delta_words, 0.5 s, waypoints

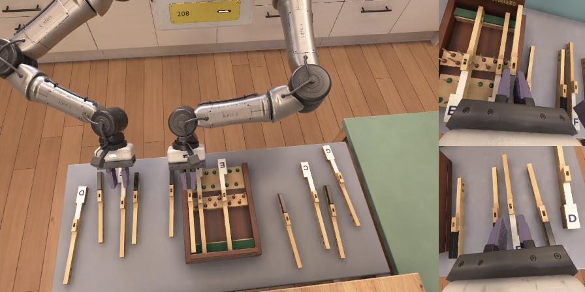R -255 816 312, 9 69 -72, -99 0 -12, 23. L -59 782 297, 7 68 -73, -99 0 -11, 11. Camera 871, 3 88 47, 100 -3 0

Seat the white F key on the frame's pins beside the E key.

R right 1 down 12 near 2 L down 13 tipaway 0 close 11
